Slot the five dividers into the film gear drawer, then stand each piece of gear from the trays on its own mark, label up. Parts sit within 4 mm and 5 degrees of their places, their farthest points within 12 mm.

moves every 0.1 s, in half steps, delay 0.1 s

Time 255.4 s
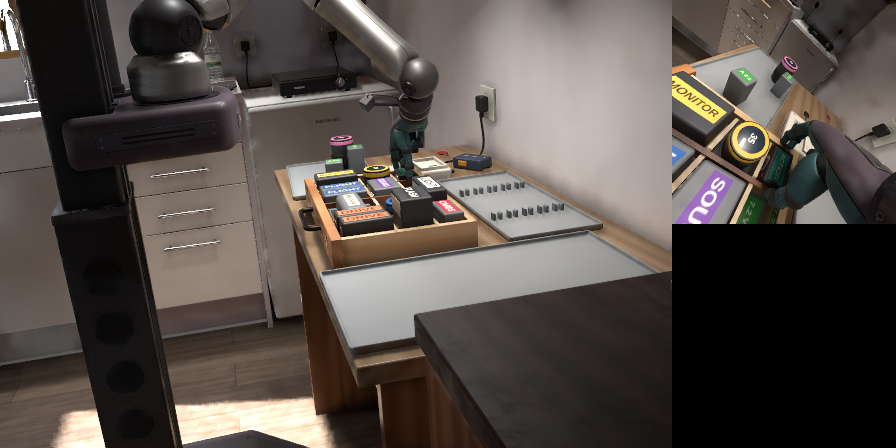C518 R530590621501600503485497599068t515506624i524588625m506590625r490540565l478540558e477477609

R499474498m500497500
R499480498
hold
hold
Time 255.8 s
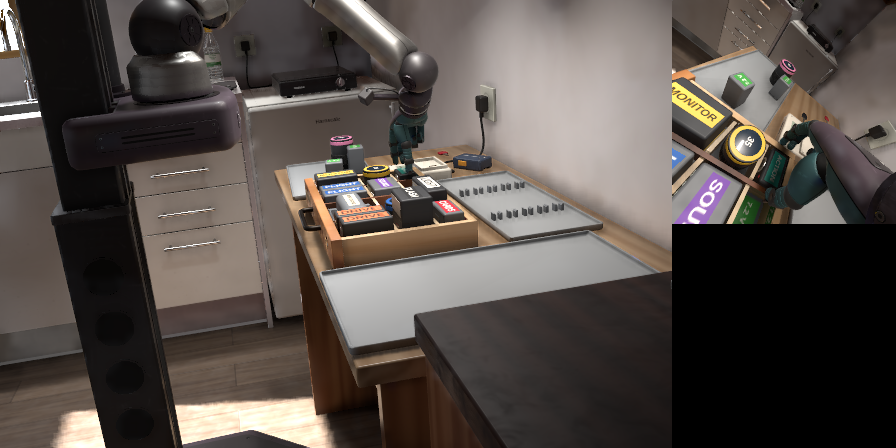C518 R530587621501600503485497599066t515506624i524587625m506588625r490540566l479539559e476476610

hold
hold
R499502496505500503500
R501508496510500505500
R501514496
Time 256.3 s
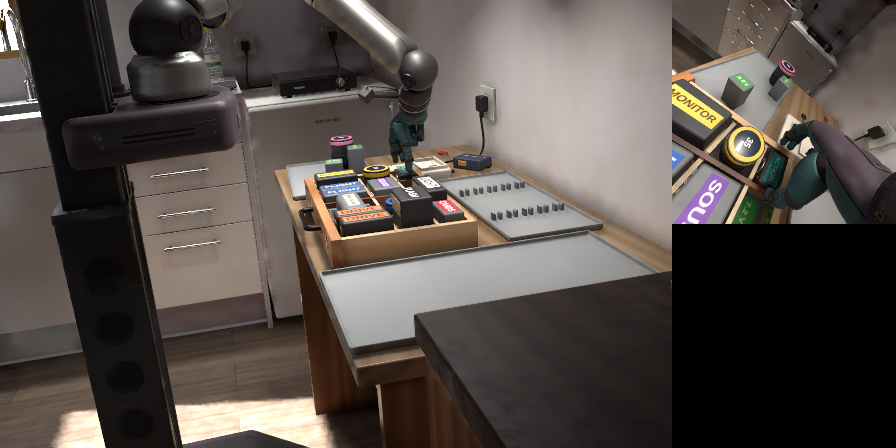C518 R530587622500600504485496599066t515506624i524587625m506588625r490540566l479539559e477476609

R501516498507500502500
R498512501
R495508506
R497498505
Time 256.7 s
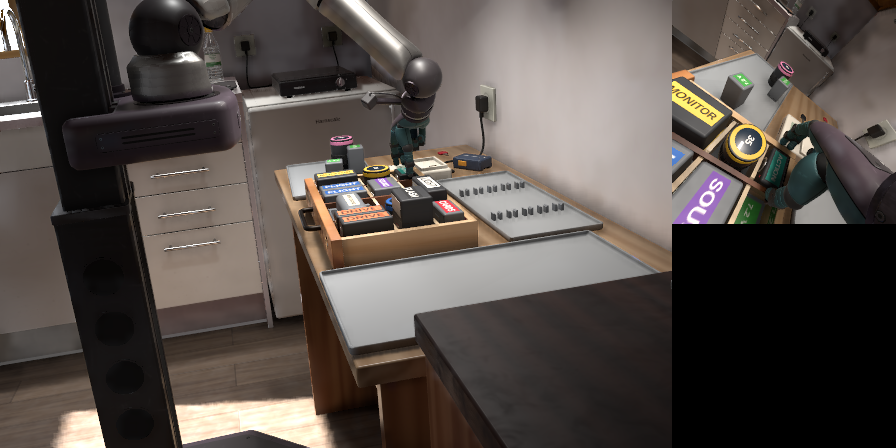C518 R530589622499600508485492599066t515506624i524587625m506588625r490540566l479539559e479478608

R499492502
R499484498
R499482496
R499482496
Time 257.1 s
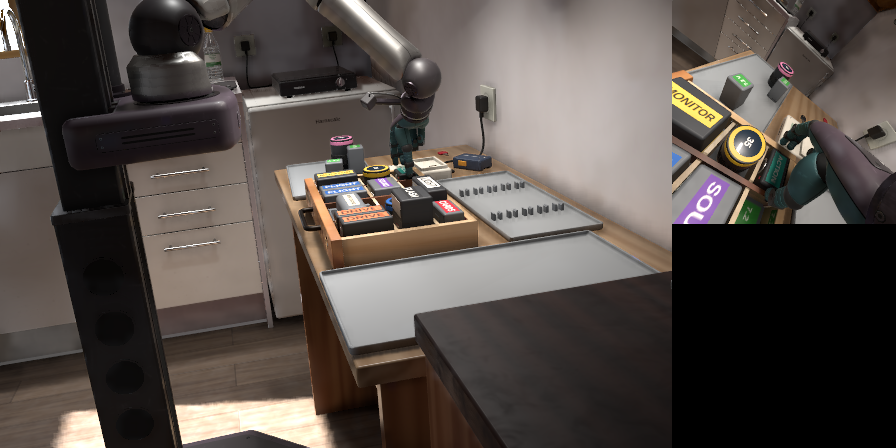C518 R530588622499600508485492599066t515506624i524587625m506588625r490540566l479539559e479477608

R499482496
hold
hold
hold
